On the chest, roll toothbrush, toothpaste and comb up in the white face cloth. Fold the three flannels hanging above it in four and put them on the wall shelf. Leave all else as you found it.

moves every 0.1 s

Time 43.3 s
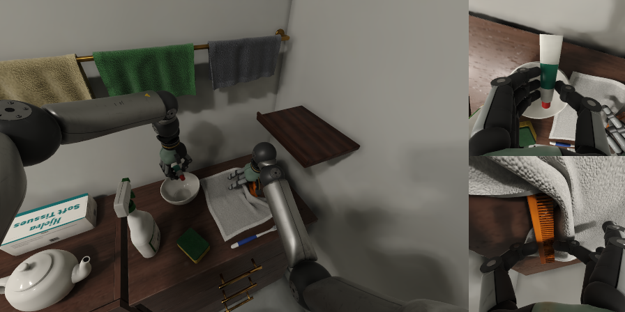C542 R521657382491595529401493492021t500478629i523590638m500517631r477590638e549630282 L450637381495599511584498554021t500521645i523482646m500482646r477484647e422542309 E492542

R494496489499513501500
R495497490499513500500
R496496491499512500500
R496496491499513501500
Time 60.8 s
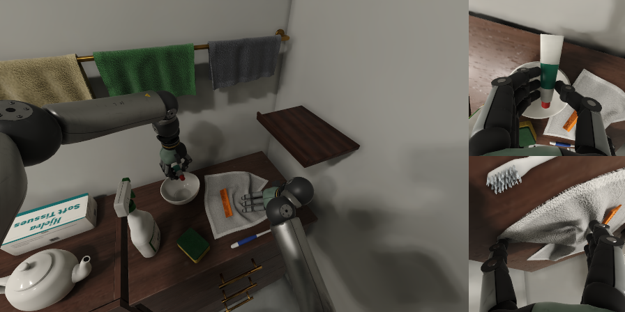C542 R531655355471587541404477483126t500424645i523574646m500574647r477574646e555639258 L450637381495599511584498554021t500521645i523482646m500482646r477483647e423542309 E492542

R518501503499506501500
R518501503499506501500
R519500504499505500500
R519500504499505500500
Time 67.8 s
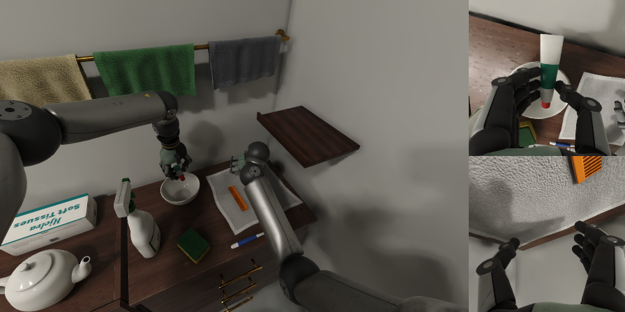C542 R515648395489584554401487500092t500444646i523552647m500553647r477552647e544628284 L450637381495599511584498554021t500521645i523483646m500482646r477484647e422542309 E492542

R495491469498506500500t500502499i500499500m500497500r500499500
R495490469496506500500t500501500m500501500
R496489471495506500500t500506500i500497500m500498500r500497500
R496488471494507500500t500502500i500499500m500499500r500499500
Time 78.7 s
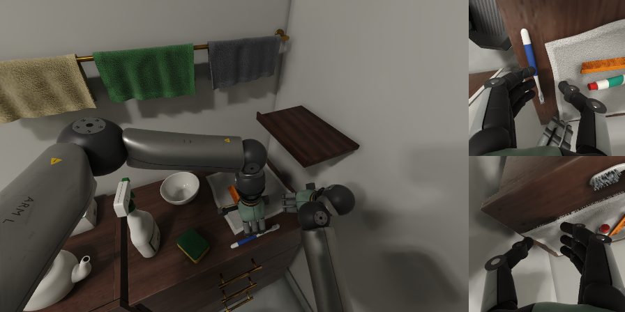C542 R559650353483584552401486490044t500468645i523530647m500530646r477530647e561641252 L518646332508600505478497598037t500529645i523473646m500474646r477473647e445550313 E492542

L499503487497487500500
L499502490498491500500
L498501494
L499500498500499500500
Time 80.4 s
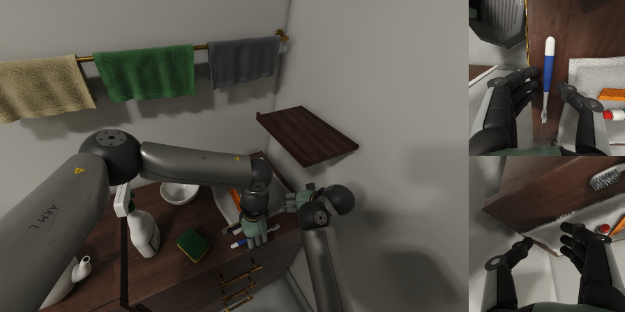C542 R559651353483584552401486490044t500468645i523530647m500530646r477530647e560641252 L518658325502600501461500592029t500524645i523477646m500477646r477478646e450557313 E492542

L500505499
L499504499500500500500
L499504499
L499504500500500501500t500500499
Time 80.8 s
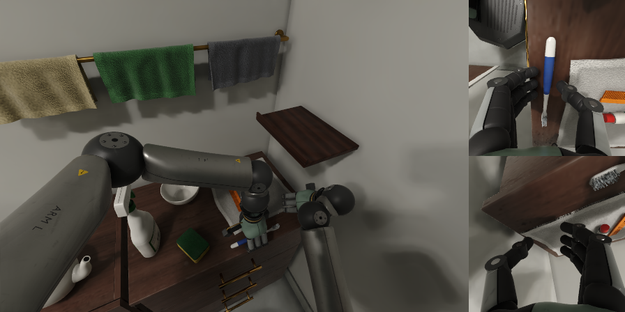C542 R559651353483584552401486490044t500468645i523530647m500530646r477530647e560641252 L518660325502600501461500592030t500525645i523477646m500477646r477477646e451558313 E492542

hold
hold
hold
Lt500499500i500501500m500501500r500501500
Lt500496500i500504500m500504500r500504500
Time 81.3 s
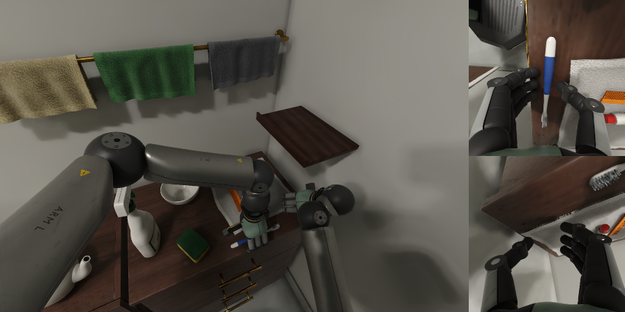C542 R559651353483584552401486490044t500468645i523530647m500530646r477530647e560641252 L518660325501600500461501592029t500525645i523478646m500478646r477478646e452558313 E492542

hold
Lt500496500r500504500
Lt500496500i500504500m500504500r500504500
Lr500504501
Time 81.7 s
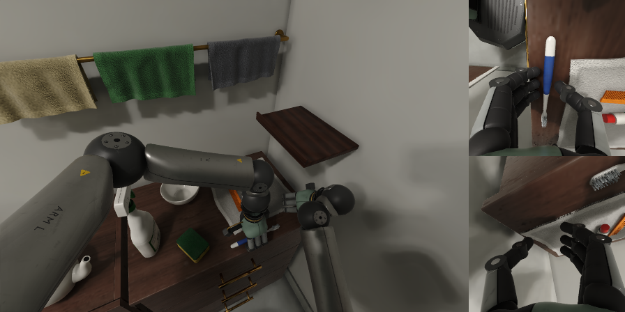C542 R559651353483584552401486490044t500468645i523530647m500530646r477530647e560641252 L518660326501600500461500592023t500522645i523480646m500480646r477482646e452558313 E492542

Lt500496501m500504501r500504501
Lt500496500i500503500m500504500r500504500
L498504499t500495500i500503501m500504500r500505500
L498504499500500500500t500494500i500503501m500505500r500505500
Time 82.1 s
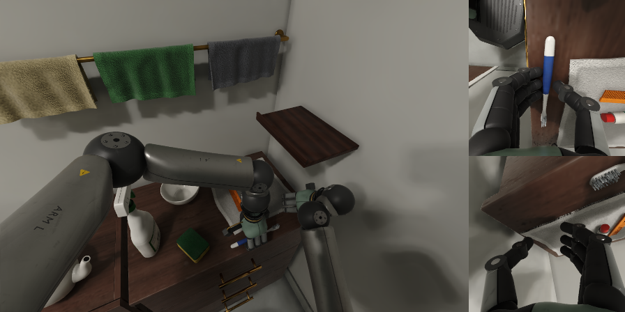C542 R559651353483584552401486490044t500468645i523530647m500530646r477530647e560641252 L518660326501600501461500592016t500519645i523484646m500485646r477486647e452558313 E492542

Li500504500r500505500
Lt500495500i500505500m500504500r500505500
Lt500494500m500505500r500505500
Lt500499500i500504500m500505500r500505500
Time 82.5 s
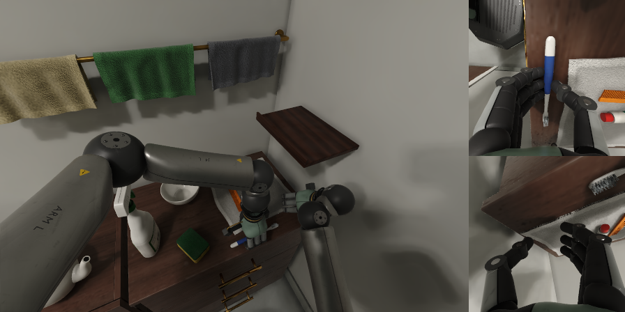C542 R559651353483584552401486490044t500468645i523530647m500530646r477530647e560641252 L518659326501600501461499592009t500516645i523487646m500488647r477490647e452558313 E492542

Lt500497499i500501500m500500499r500501500
Lt500494497i500501499m500501499r500502498
Lt500492497i500501499m500501499
Lt500493498
hold
Lt500494498
hold
L499503497
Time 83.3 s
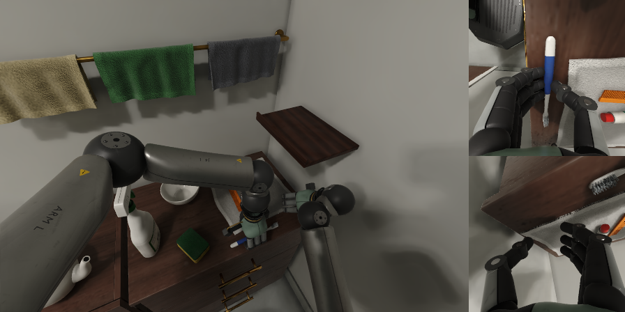C542 R559651353483584552401486490044t500468645i523530647m500530646r477530647e560641252 L518660326501600501461499592008t500515645i523488646m500489646r477491646e452558313 E492542

L499496497
L499488498
L498477501500501499500m500502499e496480501
Re499500502 L497471503500503500500t500497499r500502500e498469500
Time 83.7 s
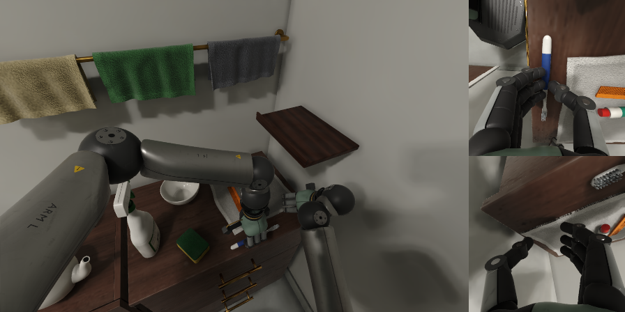C542 R559651353483584552402486490044t500468645i523530647m500530646r477530647e559641251 L518655326502600501462500592003t500511643i523489646m500490646r477493645e450554313 E492542

L495476506501508500500t500497499i500502500m500502500e498473499
L496484509501513499500t500501502i500501501m500501501r500500501e495483499
L495488513501515499500t500499502i500503501m500503501r500502501
L494492513502515499500i500504501m500504501
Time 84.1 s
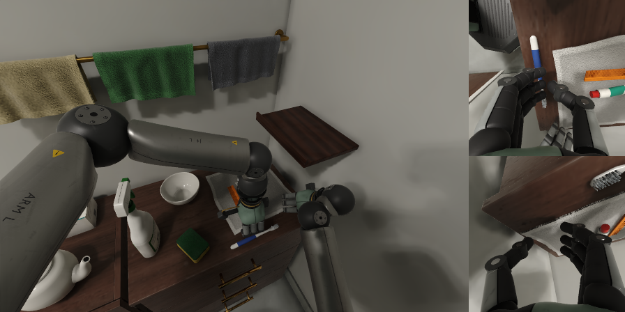C542 R559651353483584552401486490044t500468645i523530647m500530646r477530647e560641252 L516646330503600502478499598000t500510644i523490647m500492646r477494646e449545313 E492542

L494495512502515499500t500497501i500505500m500504500
L495497510501513500500t500499500i500501500m500501500
L498499505501507500500t500495498i500502499m500503499r500503499
Lt500493497i500503499m500505498r500504499
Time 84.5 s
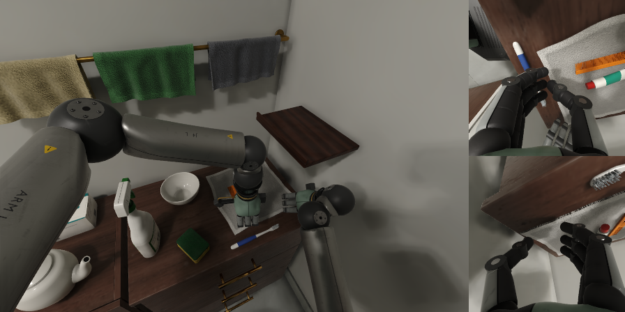C542 R559651353483584552401486490044t500468645i523530647m500530646r477530647e560641251 L515645335504600504496497600000t500508645i523493647m500493647r477496646e448542312 E492542

L499499499t500493497i500503499
L499499499500500500500t500497499i500501500m500503499r500501500
Lt500507503i500486505m500494502r500486505
Lt500527508i500454507m500471506r500450507
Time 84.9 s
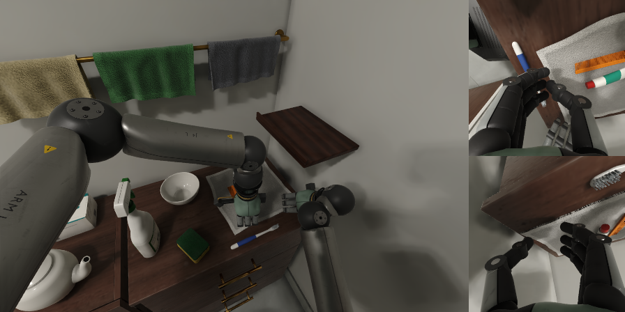C542 R559651353483584552401486490044t500468645i523530647m500530646r477530647e560641251 L515645335504600504496496600000t500508645i523493647m500492648r477496647e448542312 E492542

Lt500548507i500421494m500454504r500428499
Lt500557499i500423482m500451499r500421482
Li500450480m500463496
Lt500526494i500477486m500474494
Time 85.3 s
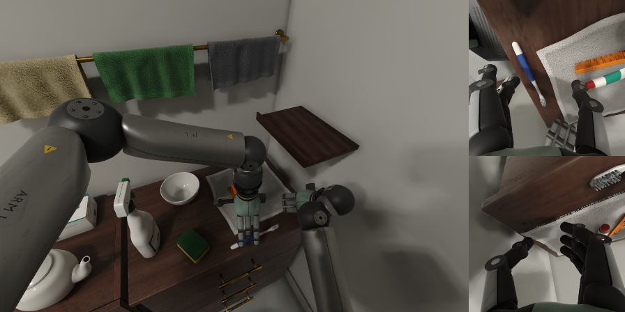C542 R559651353483584552401486490044t500468645i523530647m500530646r477530647e560641252 L515645335504600504496496600101t500560650i523410639m500441651r477412640e448542312 E492542

Lt500516495i500490492r500487491
Lt500510496i500492494r500491493
Lt500504498m500499499
L500499498500499500500t500498498m500504499
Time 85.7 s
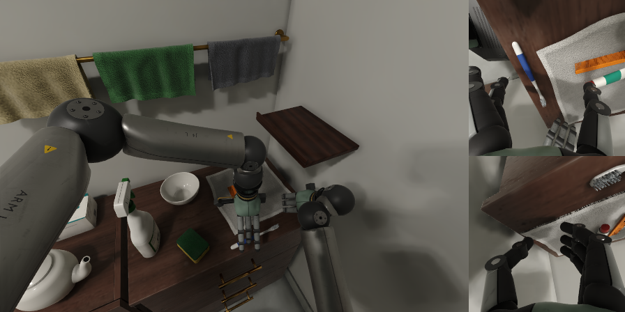C542 R559651353483584552401486490044t500468645i523530647m500530646r477530647e560641251 L515645335504600504496496600126t500574646i523399630m500427647r477398630e448542312 E492542

L500499497500498500500t500493499m500508499
L500500496500497500500t500491499m500509499
L501500496500496499500t500490500m500510500
L501500495500495499500t500491500m500510500
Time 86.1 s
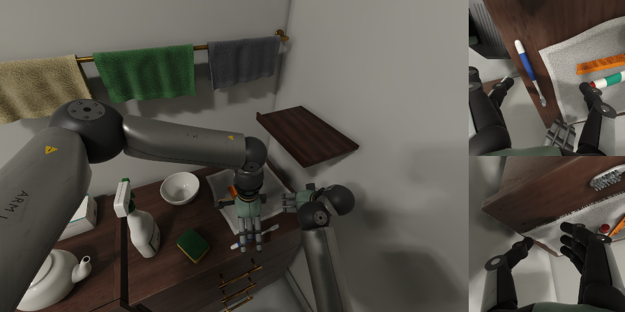C542 R559651353483584552401486490044t500468645i523530647m500530646r477530647e560641252 L516645334504600504491497600108t500564645i523398629m500438646r477398629e448543312 E492542

L501500494499494500500t500493500m500511500
L501500494499494500500t500494499m500511500
L501500495500495500500t500494499m500511500
L501501495500495500500t500493500m500511496
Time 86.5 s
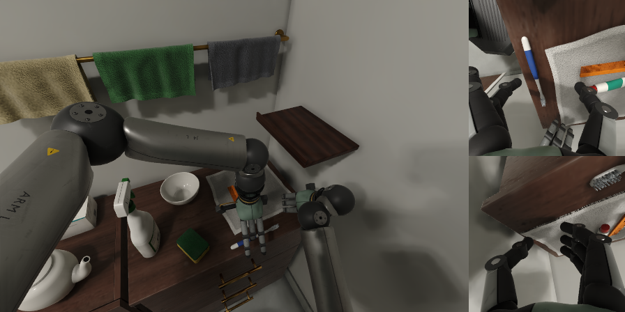C542 R559651353483584552401486490044t500468645i523530647m500530646r477530647e560641252 L516646332504600503483498598087t500556645i523398629m500451647r477398629e448544313 E492542

L501501495500495499500t500492500m500511491
L501502495499494499500t500491500m500511487
L501503495499494500500t500491497m500510488
L501503494500495500500t500491494m500510493
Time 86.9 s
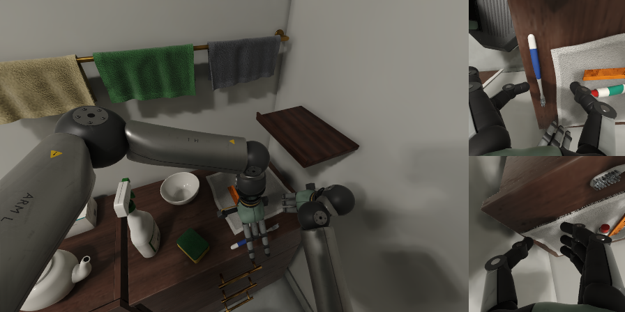C542 R559651353483584552401486490044t500468645i523530647m500530646r477530647e560641252 L517647330504600502474499597062t500547645i523398629m500467634r477398629e448546313 E492542

L501503494500495500500t500491491m500510497
L500504495500495500500t500491488m500508499
L501505495500495500500t500491489
L501505495499496500500t500491492
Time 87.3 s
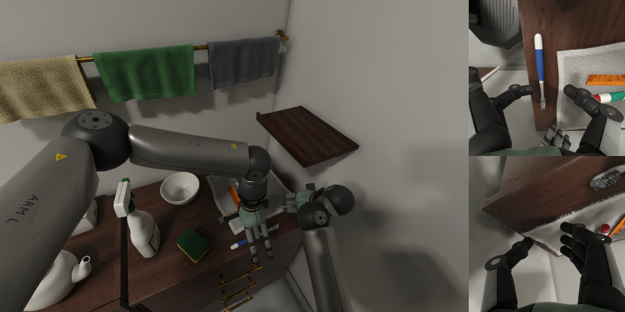C542 R559651353483584552401486490044t500468645i523530647m500530646r477530647e560641252 L518649328504600502467499594040t500535632i523398629m500477631r477398629e449548313 E492542

L500506495499497500500t500492497
L499506496500497501500t500493500
L499506497500498501500t500494501
L500506498500499501500
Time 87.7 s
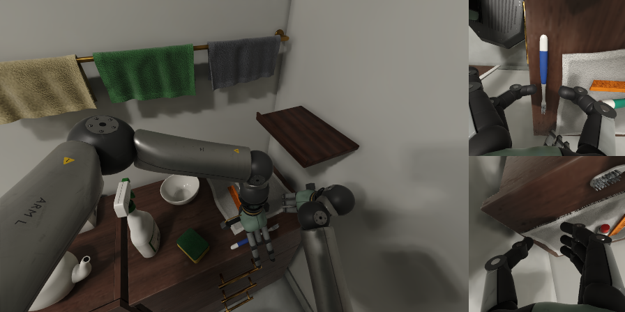C542 R559651353483584552401486490044t500468645i523530647m500530646r477530647e560641252 L518652327503600501463500593031t500526629i523398629m500477631r477397629e450550313 E492542

L500506498500499501500
L499506498
L499507498500499501500
L499506498
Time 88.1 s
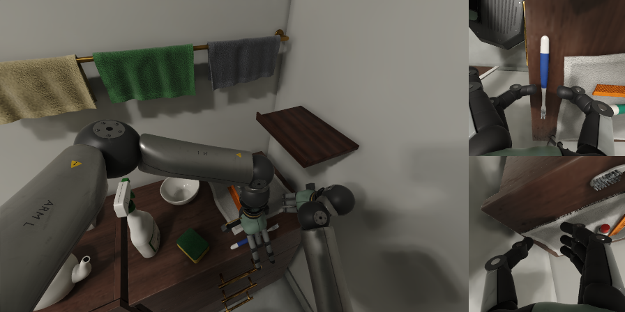C542 R559651353483584552401486490044t500468645i523530647m500530646r477530647e560641252 L518655326501600501462499592029t500524629i523398629m500477631r477397629e452552313 E492542

L499505498499499501500
L499504498
L499503498
hold
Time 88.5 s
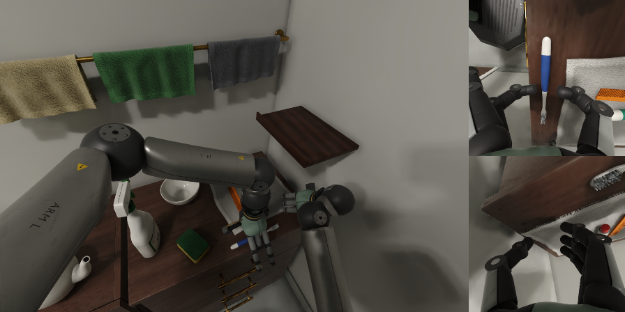C542 R559651353483584552401486490044t500468645i523530647m500530646r477530647e560641252 L518658326500600500461500592029t500524629i523398629m500477631r477397629e453554313 E492542

hold
hold
L500502499
L500505498
L499507498500499500500
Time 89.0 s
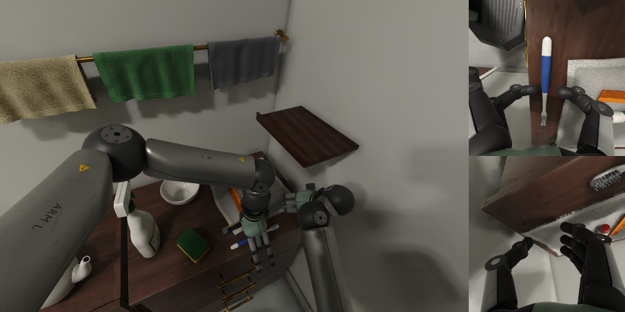C542 R559651353483584552401486490044t500468645i523530647m500530646r477530647e560641252 L518659326500600500461500592029t500524629i523398629m500477631r477397629e453555313 E492542

L499508498
L500507497
L500506497
L500505498
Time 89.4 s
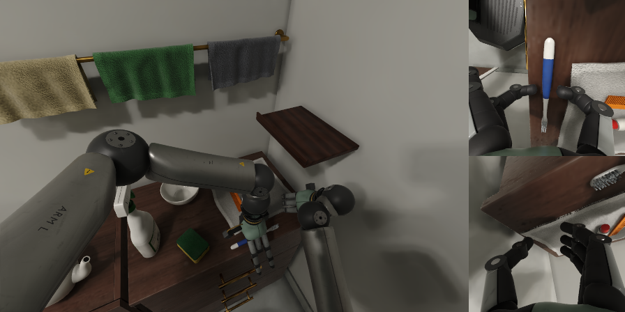C542 R559651353483584552401486490044t500468645i523530647m500530646r477530647e560641252 L518662325500600500460500592029t500524629i523398629m500477631r477397629e454557313 E492542

L499503498500499500500
L499501499
hold
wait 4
L499499500
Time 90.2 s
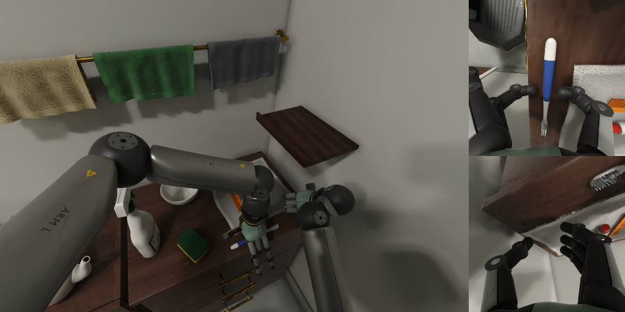C542 R559651353483584552401486490044t500468645i523530647m500530646r477530647e560641252 L518664325500600500459500591029t500524629i523398629m500477631r477397629e454558313 E492542

hold
hold
hold
Lt500499500m500504500
Lt500497500m500505500
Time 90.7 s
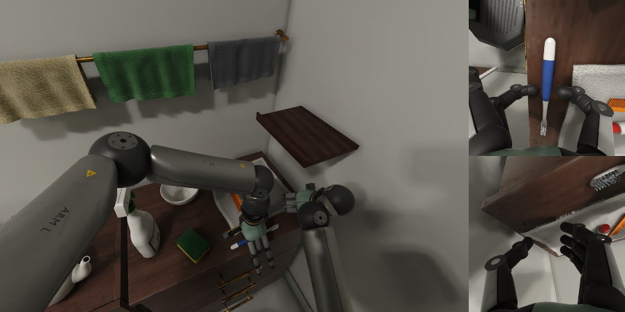C542 R559651353483584552401486490044t500468645i523530647m500530646r477530647e560641252 L518664325500600500459500591027t500524629i523398629m500479631r477397629e454558313 E492542

Lm500505500
Lt500496500m500505500
Lt500496500m500505500
Lm500505500
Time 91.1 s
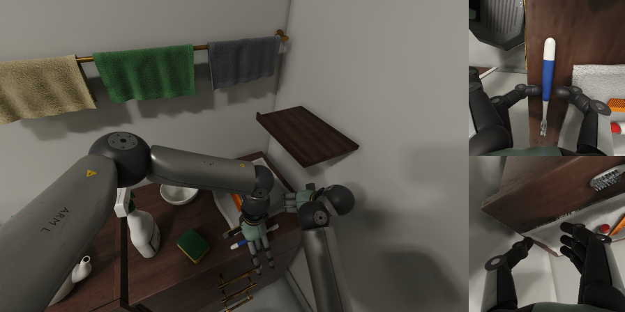C542 R559651353483584552401486490044t500468645i523530647m500530646r477530647e560641252 L518664325500600500459500591017t500520630i523398629m500485631r477397629e454558313 E492542

Lt500496499m500505500
Lt500496499m500505500
Lt500496499m500505500
Lt500499500m500501500
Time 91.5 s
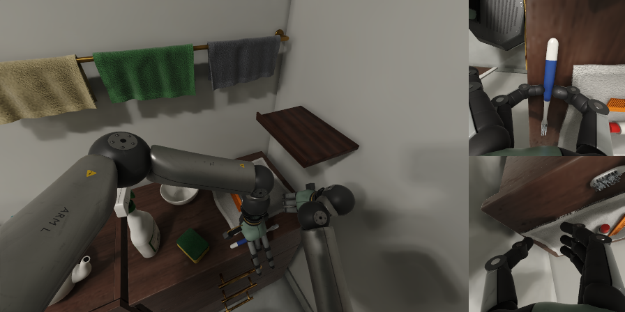C542 R559651353483584552401486490044t500468645i523530647m500530646r477530647e560641252 L518664325500600500459500591009t500517629i523398629m500489631r477397629e454558313 E492542

Lt500499499i500501501m500503498r500501500
Lt500498498i500506505m500505496r500504503
Lr500506505
Lt500496498i500506505m500506498r500505504
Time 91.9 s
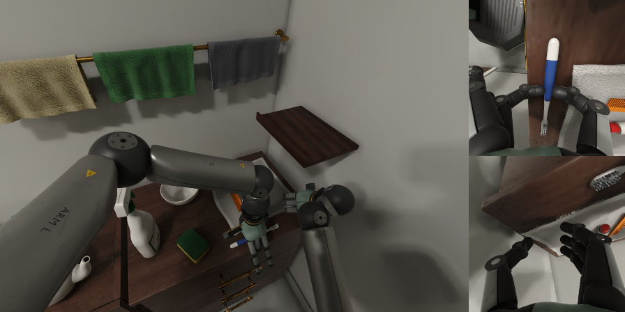C542 R559651353483584552401486490044t500468645i523530647m500530646r477530647e560641252 L518664325500600500459500591008t500516629i523403633m500490630r477405636e454558313 E492542

Li500506505r500503502
Lt500497499i500507505r500502501
Li500507505m500505498
L499499499r500498499
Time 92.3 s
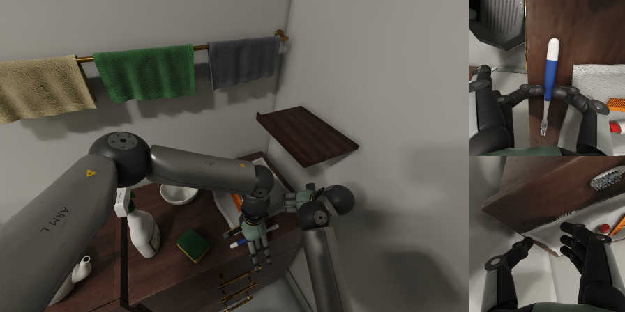C542 R559651353483584552401486490044t500468645i523530647m500530646r477530647e560641252 L518663325500600500459500591008t500516629i523410639m500490631r477412641e454558313 E492542

L499497499i500504503
L499495499
L500493499t500496498i500501500m500506497
L500492499i500498498
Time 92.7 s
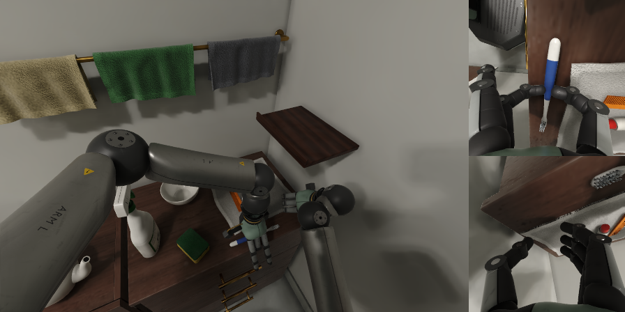C542 R559651353483584552401486490044t500468645i523530647m500530646r477530647e560641252 L518662325500600500459500591007t500516629i523413641m500491631r477410639e453557313 E492542

L500492499i500498499r500499499
L499491498i500502501
L499491498
L499493499t500497499i500501500
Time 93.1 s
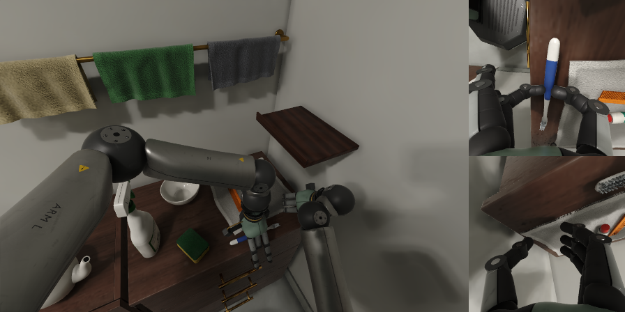C542 R559651353483584552401486490044t500468645i523530647m500530646r477530647e560641252 L518658325500600500459500591007t500516628i523414642m500490631r477413641e453555313 E492542

L499495499i500501500
L499496499i500502501
Li500504502
hold
hold
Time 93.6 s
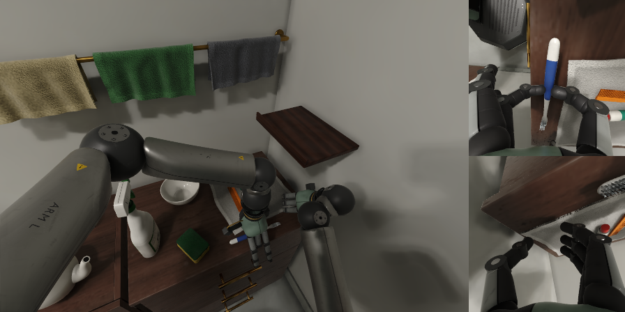C542 R559651353483584552401486490044t500468645i523530647m500530646r477530647e560641252 L518657325500600500459500591007t500516629i523417643m500490631r477413641e453554313 E492542

L499492500
L499485502501501500500
L497479506501503500500e496482500
L494477509500505500500
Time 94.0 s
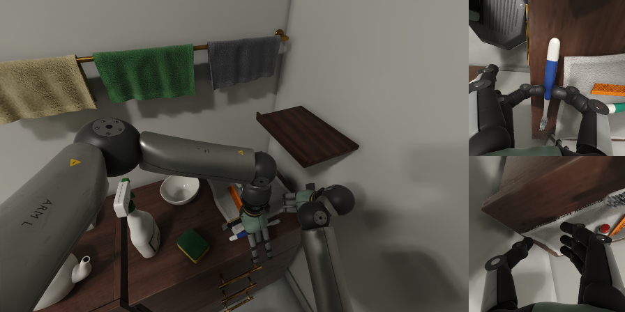C542 R559651353483584552401486490044t500468645i523530647m500530646r477530647e560641252 L517651326500600501461499592007t500516629i523417643m500490631r477413641e452549313 E492542

L494482512500508500500
L494490513500511500500
L494494512500513501500
L495496510500514501500
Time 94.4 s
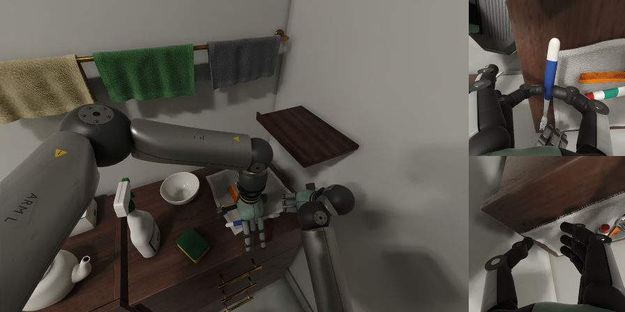C542 R559651353483584552401486490044t500468645i523530647m500530646r477530647e560641252 L515646332500600500476500597007t500516629i523417643m500490631r477413641e451544312 E492542

L495496511501514500500
L495497510501513500500
L494498510501513500500
L495499511500513500500
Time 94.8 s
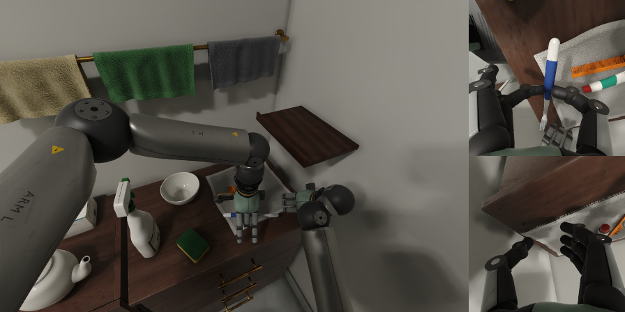C542 R559651353483584552401486490044t500468645i523530647m500530646r477530647e560641252 L513645337500600502497498600007t500516629i523417643m500490631r477413641e450542312 E492542

L495499512500514501500
L495499512501514501500
L495499511501513500500
L495499511500513500500
